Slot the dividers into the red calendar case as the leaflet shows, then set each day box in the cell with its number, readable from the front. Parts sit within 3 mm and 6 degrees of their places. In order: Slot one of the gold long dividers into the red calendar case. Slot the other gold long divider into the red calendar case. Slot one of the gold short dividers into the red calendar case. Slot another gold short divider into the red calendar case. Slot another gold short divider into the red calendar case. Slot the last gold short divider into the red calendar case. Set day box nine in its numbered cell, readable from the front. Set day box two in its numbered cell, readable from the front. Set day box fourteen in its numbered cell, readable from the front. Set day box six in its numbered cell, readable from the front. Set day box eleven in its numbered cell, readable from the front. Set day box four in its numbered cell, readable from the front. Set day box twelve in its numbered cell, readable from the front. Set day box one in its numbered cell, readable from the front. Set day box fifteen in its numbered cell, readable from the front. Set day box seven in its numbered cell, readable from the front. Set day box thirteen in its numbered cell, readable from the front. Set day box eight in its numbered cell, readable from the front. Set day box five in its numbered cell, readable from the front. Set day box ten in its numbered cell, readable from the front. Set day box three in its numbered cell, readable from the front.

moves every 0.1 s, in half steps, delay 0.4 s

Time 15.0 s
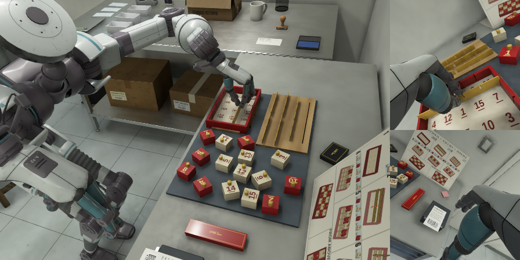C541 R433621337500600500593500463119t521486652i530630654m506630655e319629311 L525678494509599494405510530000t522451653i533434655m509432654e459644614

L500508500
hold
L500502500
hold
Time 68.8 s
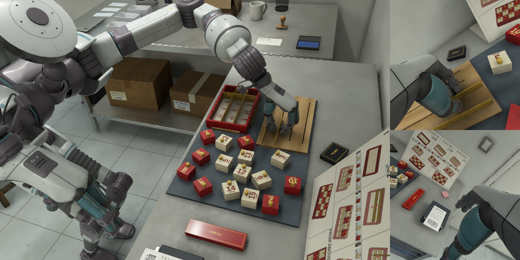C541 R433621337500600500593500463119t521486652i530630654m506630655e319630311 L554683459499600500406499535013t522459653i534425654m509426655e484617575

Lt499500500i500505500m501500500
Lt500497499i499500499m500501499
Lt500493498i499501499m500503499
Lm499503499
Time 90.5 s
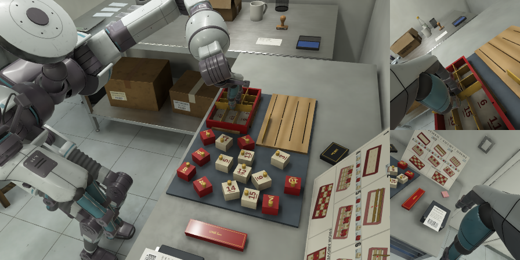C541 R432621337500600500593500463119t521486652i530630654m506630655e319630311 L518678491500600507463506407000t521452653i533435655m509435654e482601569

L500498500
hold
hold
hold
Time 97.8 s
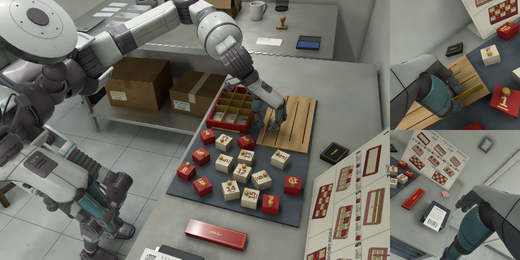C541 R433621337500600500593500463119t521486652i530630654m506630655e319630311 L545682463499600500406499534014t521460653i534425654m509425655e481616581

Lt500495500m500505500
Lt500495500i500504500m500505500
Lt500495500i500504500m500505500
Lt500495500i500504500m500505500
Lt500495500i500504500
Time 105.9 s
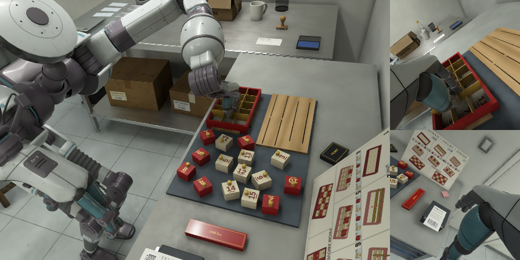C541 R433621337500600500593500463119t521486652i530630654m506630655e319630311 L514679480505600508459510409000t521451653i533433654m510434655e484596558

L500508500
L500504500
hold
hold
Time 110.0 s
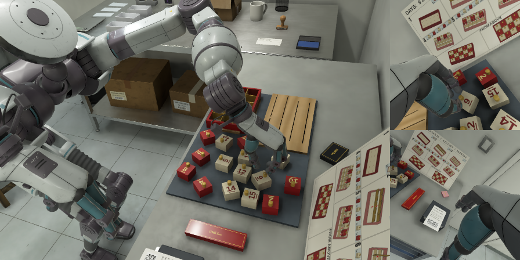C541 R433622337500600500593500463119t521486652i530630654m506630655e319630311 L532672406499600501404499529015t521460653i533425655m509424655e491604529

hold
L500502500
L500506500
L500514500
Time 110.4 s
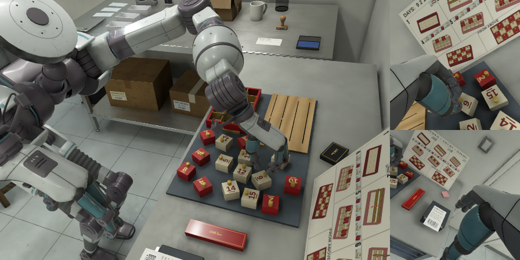C541 R432621337500600500593500463119t521486652i530630654m506630655e319630311 L532672406499600500405499531015t521460653i533425655m509424655e491604529

L500520500
L500526500
L500522500
L500516500
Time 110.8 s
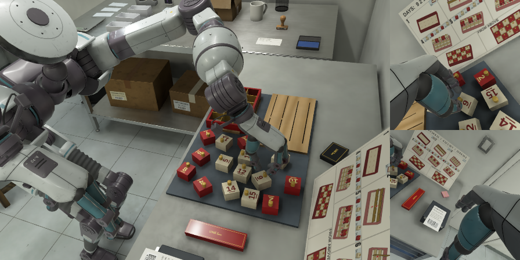C541 R433621337500600500593500463119t521486652i530630654m506630655e319630311 L532673406499600500405499531015t521460653i533425655m509424655e491605529

L500508500
hold
Lt500498500i500503500m500502500
Lt500494500i500507500m500506500
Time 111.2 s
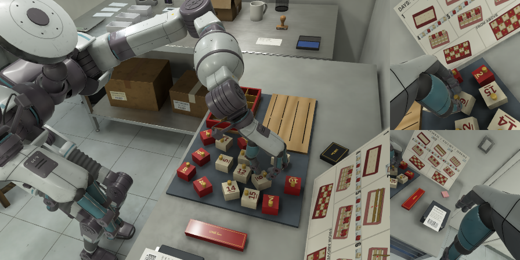C541 R433622337500600500593500463119t521486652i530630654m506630655e319630311 L533677406499600500405499531015t521460653i533425655m509424655e492607529

hold
Lt500494500i500508499m500506500
Lt500495500i500507499m500506500
Lt500498499i500503499m500501499
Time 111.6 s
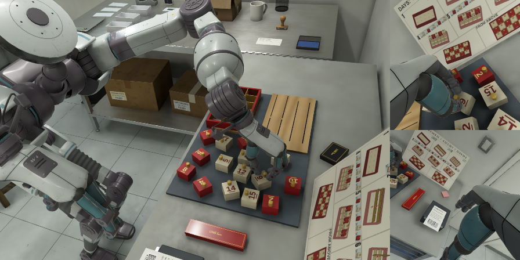C541 R432621337500600500593500463119t521486652i530630654m506630655e319630311 L533677406500600499405500531013t521459654i533426655m509426655e492608529

Lt501495498i499503498m500502498
Lt501492497i499504498m500503497
hold
Lt501492498i499505499
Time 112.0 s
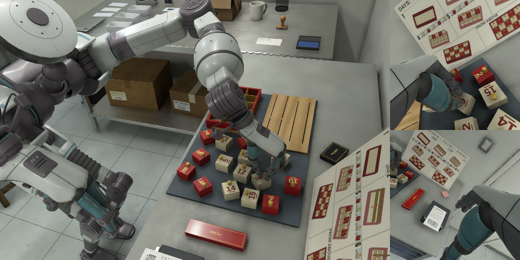C541 R432621337500600500593500463119t521486652i530630654m506630655e319630311 L533677406499600499405500531001t521454654i534433655m509432655e492608529

Lt501495498i499502499m500501499
Lt500501499i500497499m500496500
Lt500506500i501490501m500493501
Lt500507501i500492500m500493501
Lt500507501i500493501m500494501
Li499495500m500498500
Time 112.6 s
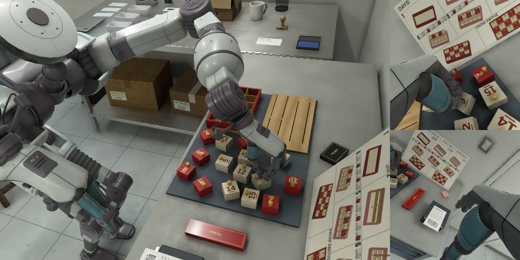C541 R432621337500600500593500463119t521486652i530630654m506630655e319630311 L533678406499600499405500531000t521453653i534433655m509432654e492608529

Li500496500
Li500497500
hold
Lt500499500m500501500
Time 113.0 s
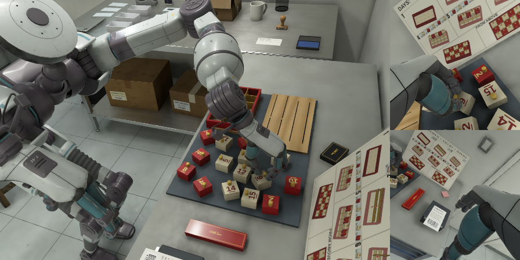C541 R432621337500600500593500463119t521486652i530630654m506630655e319630311 L532678406499600500405500531012t521458653i534426654m509425655e492608529

Lt501494499i500502500m500503499
Lt501492498i500504499m500504498
L500502500
L500496500t499504501i500501500m500498501
L500488500t499507502i500500501
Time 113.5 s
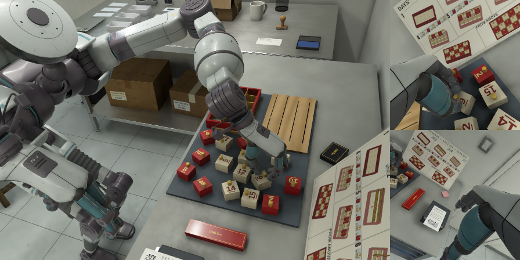C541 R432621337500600500593500463119t521486652i530630654m506630655e319630311 L533678406499600500405499531015t521459653i534422654m509425654e492608529

L500478500e496484500
Lt500502500
hold
L500502500
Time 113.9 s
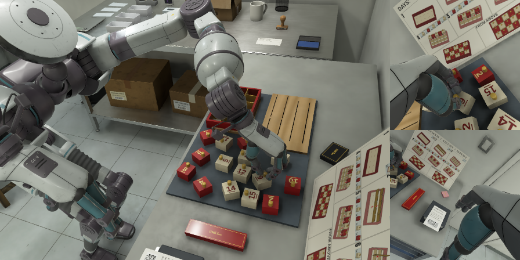C541 R433621337500600500593500463119t521486652i530630654m506630655e319630311 L533677406499600500405499531009t522455652i534425654m509426654e492608529

hold
L500502500
L502504501
L504508500
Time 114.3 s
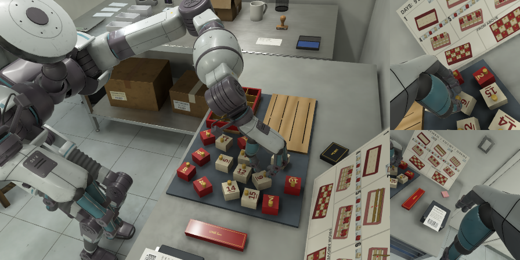C541 R432621337500600500593500463119t521486652i530630654m506630655e319630311 L532675406499600500405499531013t521459653i534425655m509425654e491606529

L504512500
L501514498
L500512500
L500508500
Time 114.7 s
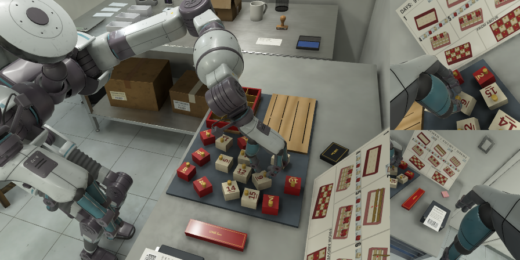C541 R432621337500600500593500463119t521486652i530630654m506630655e319630311 L533676406499600500405499531013t521459653i534425655m509425654e491606529

hold
Lt500501500
Lt500497500i500504500m500504500
Lt500496500i500505500m500505500
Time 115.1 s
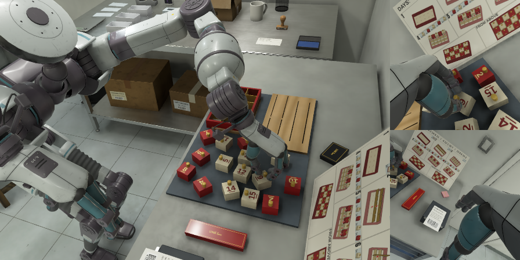C541 R433621337500600500593500463119t521486652i530630654m506630655e319630311 L533678406499600500405499531013t521459653i534425655m509425654e492608528

Li500505500m500505500
Lt500497501i500506500m500505500
Lt500501500i500506500m500505500
Lt500500499i500501500m500501500
Lt500496499i499501499m500501499
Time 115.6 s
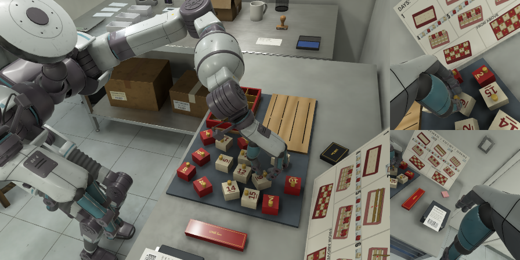C541 R433621337500600500593500463119t521486652i530630654m506630655e319630311 L533678406500600499405500531009t521457653i534428655m509428655e492608528

Lt501492498i499502498m499502498
hold
Lt501492498i499504499m500503499
Lm500503499
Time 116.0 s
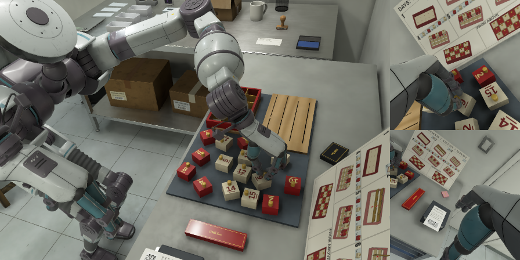C541 R433621337500600500593500463119t521486652i530630654m506630655e319630311 L533678406500600499405500531003t521456653i534433655m509432655e492608528

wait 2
L500498500
L500492500
L500470500
L501444503e491470505
L501434516500504500500e490466517
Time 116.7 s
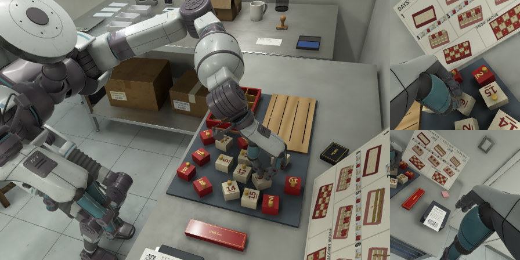C541 R432621337500600500593500463119t521486652i530630654m506630655e319630311 L533678406499600500405500531000t521453653i533433655m509433654e492608528

L501440534500506500500e491474538
L504462564500512500500e492490572
L508482593500516500500e490502604
L511498616499520502500e486516626
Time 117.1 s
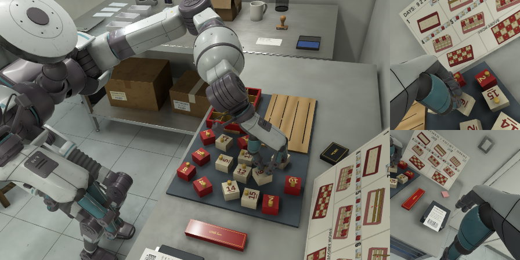C541 R433621337500600500593500463119t521486652i530630654m506630655e319630311 L533670406499600500405500531000t522453653i533433655m509433654e491605529

L510500627499522502500e479524636
L508500630500524500500e471526633
L509500629500524500500e464530629
L509500629499522502500e458532624
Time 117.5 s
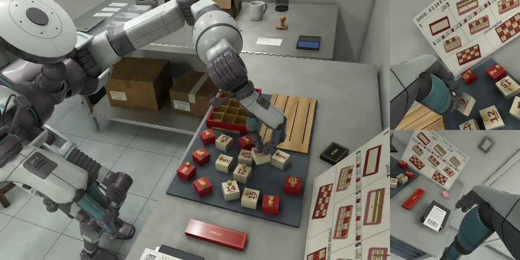C541 R433622337500600501593500463119t521486652i530630654m506630655e319630311 L534663421500600500408500540000t522453653i533433655m509433654e489602543

L511502630501522503500e452534617
L511502630501524503500e449538611
L509502629501524503500e444542606
L511500630499522502500e441534596
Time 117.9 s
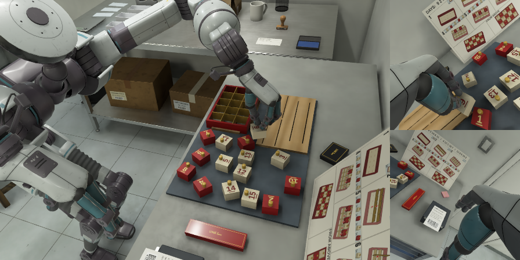C541 R432621337500600500593500463119t521486652i530630654m506630655e319630311 L536663448501600500416501555000t522453653i533433655m509433654e483607571

L511502630499522502500
L512500628499522502500
L511500625502522501500
L510508613502522501500e448528557
